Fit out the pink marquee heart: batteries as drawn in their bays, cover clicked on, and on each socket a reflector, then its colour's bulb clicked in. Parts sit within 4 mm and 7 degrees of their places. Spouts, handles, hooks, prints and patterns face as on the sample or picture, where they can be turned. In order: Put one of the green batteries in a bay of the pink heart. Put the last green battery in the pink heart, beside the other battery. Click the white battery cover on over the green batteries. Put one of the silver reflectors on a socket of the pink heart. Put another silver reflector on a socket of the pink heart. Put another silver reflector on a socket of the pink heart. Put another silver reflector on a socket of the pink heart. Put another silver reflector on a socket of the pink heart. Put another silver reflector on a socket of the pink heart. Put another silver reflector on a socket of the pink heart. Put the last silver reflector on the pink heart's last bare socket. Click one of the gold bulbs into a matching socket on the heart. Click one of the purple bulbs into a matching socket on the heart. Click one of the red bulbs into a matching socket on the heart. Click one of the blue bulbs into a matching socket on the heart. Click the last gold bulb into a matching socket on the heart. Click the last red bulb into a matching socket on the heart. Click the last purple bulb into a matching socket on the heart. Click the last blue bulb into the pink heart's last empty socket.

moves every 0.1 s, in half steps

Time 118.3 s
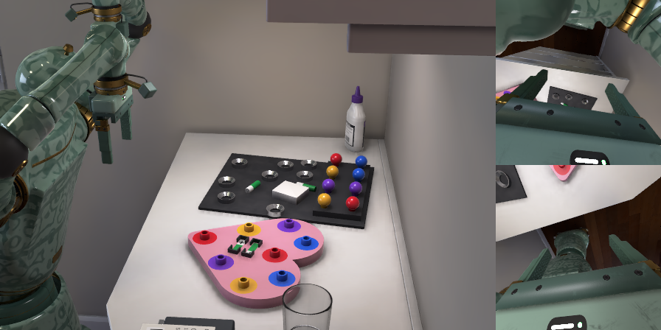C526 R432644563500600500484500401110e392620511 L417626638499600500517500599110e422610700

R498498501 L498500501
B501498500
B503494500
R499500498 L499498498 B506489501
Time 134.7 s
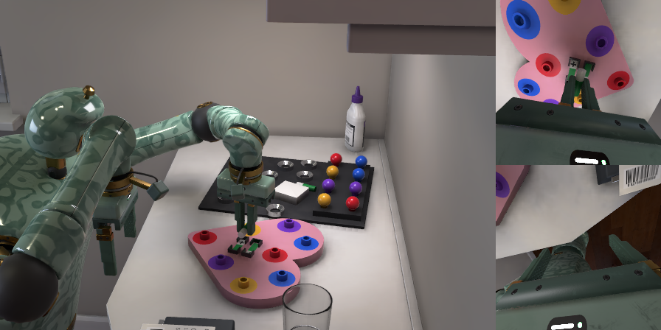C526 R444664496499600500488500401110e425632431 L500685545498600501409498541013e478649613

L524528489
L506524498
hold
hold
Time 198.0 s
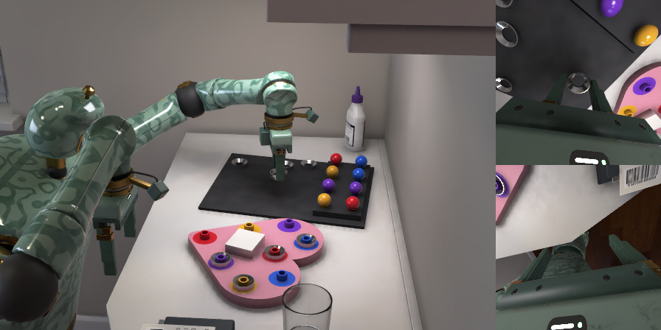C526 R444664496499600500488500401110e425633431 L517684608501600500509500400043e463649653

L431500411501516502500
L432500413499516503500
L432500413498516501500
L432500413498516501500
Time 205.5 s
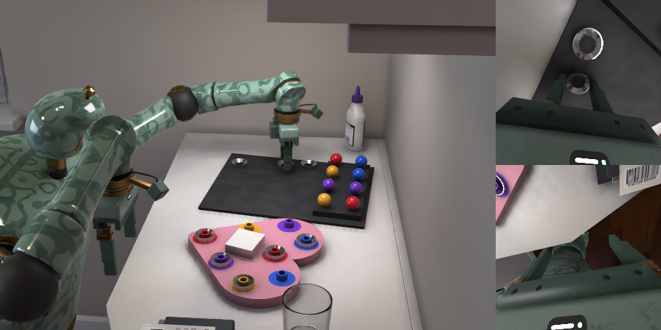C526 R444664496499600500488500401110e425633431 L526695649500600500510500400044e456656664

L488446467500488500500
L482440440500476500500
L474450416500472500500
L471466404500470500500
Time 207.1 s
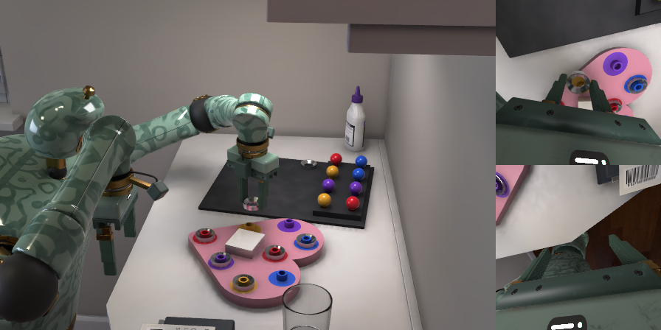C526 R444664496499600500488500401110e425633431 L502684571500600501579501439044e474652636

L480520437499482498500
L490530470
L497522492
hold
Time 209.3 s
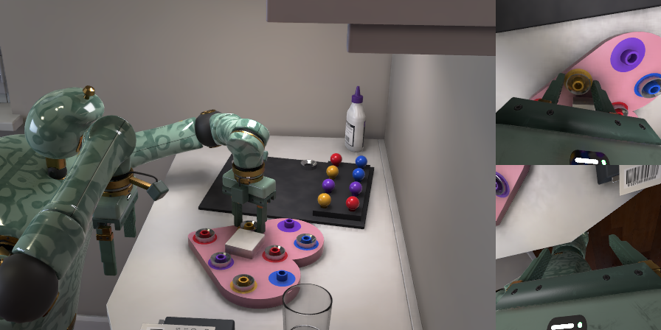C526 R444664496499600500488500401110e425633431 L500694565500600500583500443051e477661631

L497482499
L497468507500502500500
L496460538500504500500
L495464573500506500500
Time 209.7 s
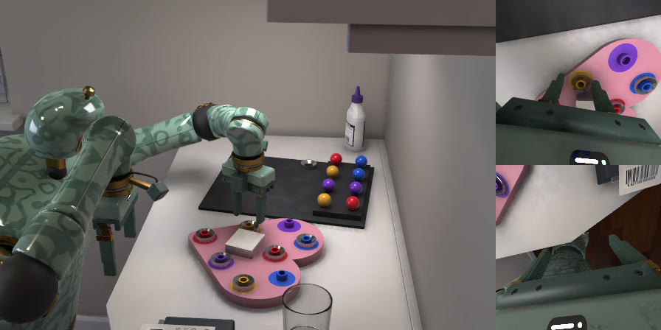C526 R444664496499600500488500401110e425633431 L500688570500600500581500442051e476657633

L491478596498506501500
L491490604
L490498606501504502500
L490498606501506502505
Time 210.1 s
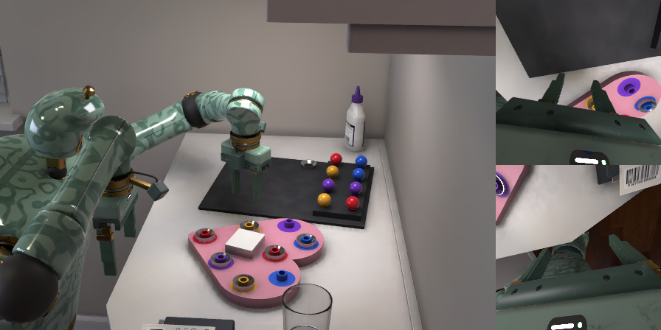C526 R444664496499600500488500401110e425633431 L499686592500600500579500439052e467655650

L490498606500506500500
L490500606500506500500
L489500605501506502500
L489500605501504502500
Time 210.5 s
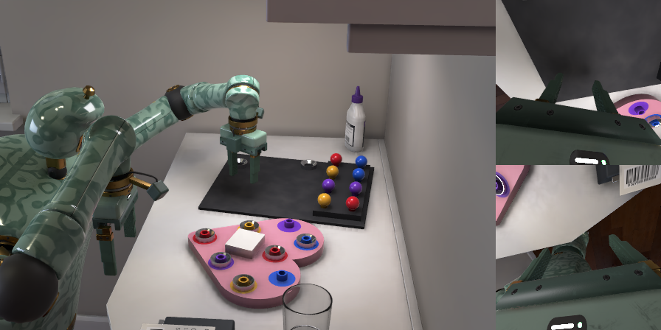C526 R444664496499600500488500401110e425633431 L497686614500600500576500436056e454656665

L492498605500504500500
L492498605500506500500
L492500605
L491500604503504501500
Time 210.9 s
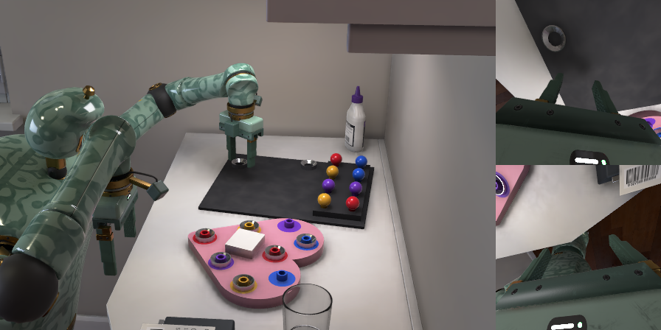C526 R444664496499600500488500401110e425633431 L496686637500600499574499433056e441658675

L491502604503506501500
L493506595500506500500
L496520564500504500500
L498530530
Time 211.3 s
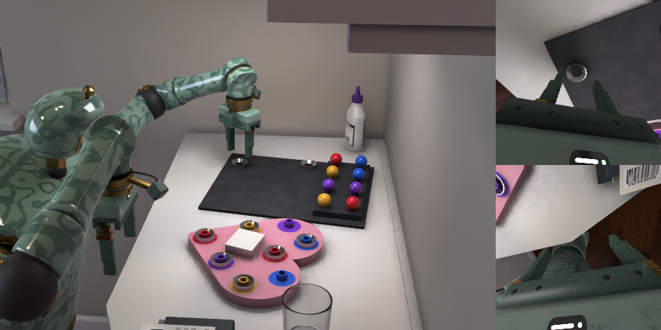C526 R443664496499600500488500401110e425633431 L495689653500600499572499431056e433661680

L498522508503502501500
hold
hold
hold
L500516500
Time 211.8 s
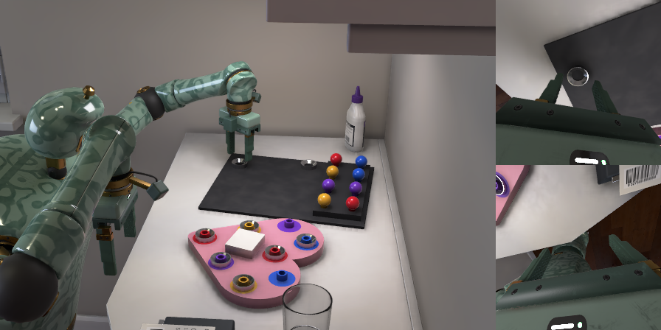C526 R444664496499600500488500401110e425633431 L495691654500600500571500430056e432662680

L498530501
L497530502
L498520501
hold
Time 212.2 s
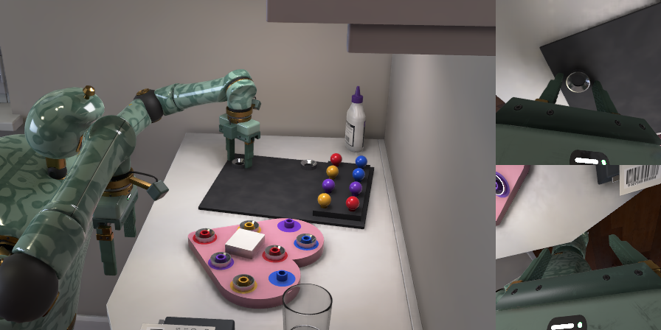C526 R444664496499600500488500401110e425633431 L495697654500600500571500430056e431665681

hold
hold
L498498501499500498485
hold
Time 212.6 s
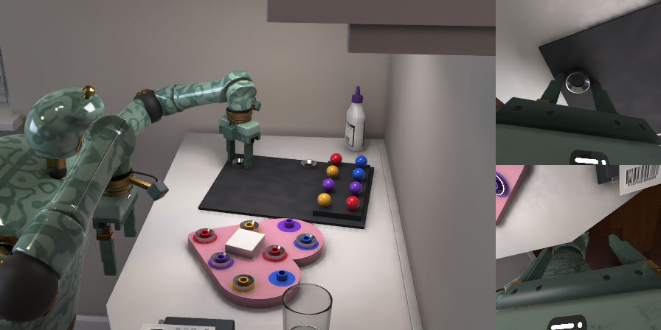C526 R444664496499600500488500401110e425633431 L495697654500600500571500430043e430665681

L500500500500500500500
hold
hold
hold
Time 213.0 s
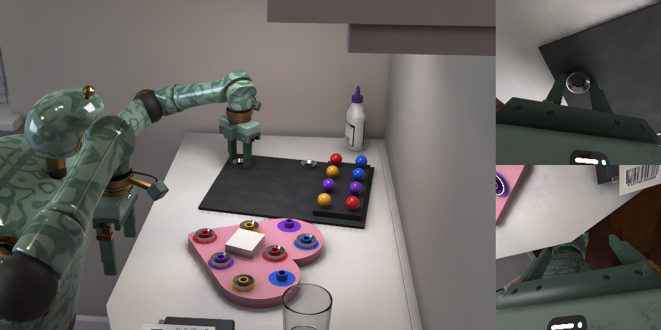C526 R444664496499600500488500401110e425633431 L495697654500600500571500430043e430665681

L499482498
L502464492500498500500
L510446465500492500500
L519442438500486500500
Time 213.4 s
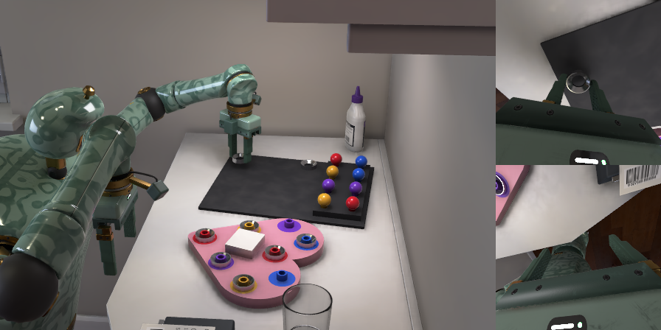C526 R443664496499600500488500401110e425633431 L496691651500600500573500432043e433662680

L527452416502482499500
L532468406500482500500
L533482400500482500500
L535490399500482500500
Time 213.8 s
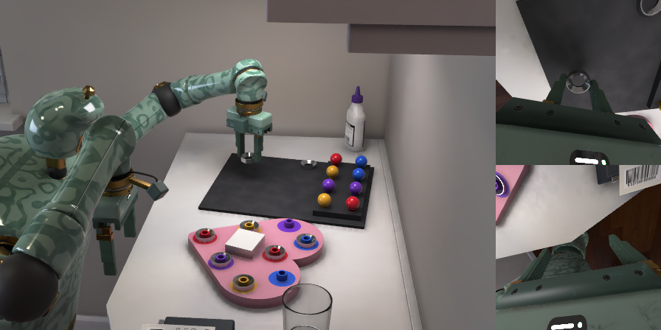C526 R444664496499600500488500401110e425633431 L502683632500600500581500442043e447656671

L535494396499482498500
L535496396499482498500
L534498397499482498500
L535498399500484500500e558484427
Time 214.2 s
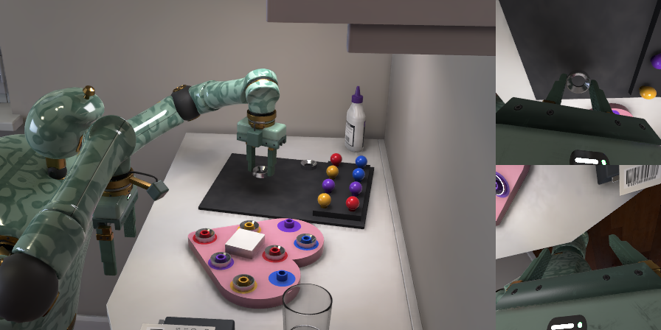C526 R444664496499600500488500401110e425633431 L509683610500600500588500453043e461654658

L535498399501484497500e553482423
L535496396501482497500
L535498396499482498500
L536498398499482498500
